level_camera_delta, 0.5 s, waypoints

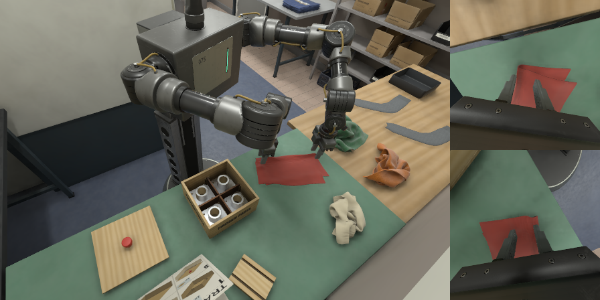R 189 752 587, 0 100 0, -12 0 99, 35. L 437 752 623, 0 100 0, 12 0 -99, 36. Base. Camera 1639, 3 77 64, 100 -4 0

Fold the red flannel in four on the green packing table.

R496508406506509500501 L503501396505504501500 B500500500
